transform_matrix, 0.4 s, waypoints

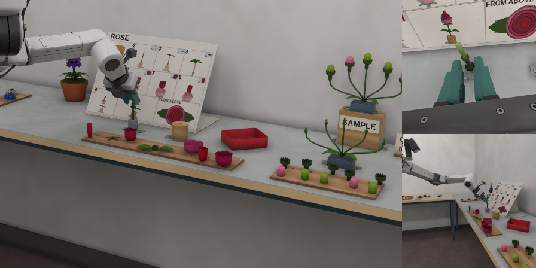R 989 -127 867, 68 -14 -72, -20 -98 0, 18. Camera -987 -633 1424, 94 13 -31, 15 -99 3
matrix: 0.710 -0.197 0.676 0.989 -0.143 -0.980 -0.135 -0.127 0.689 -0.001 -0.725 0.867; gripper: 0.018

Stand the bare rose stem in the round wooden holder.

matrix: 0.710 -0.198 0.676 0.988 -0.144 -0.980 -0.136 -0.127 0.689 -0.001 -0.725 0.867; gripper: 0.000
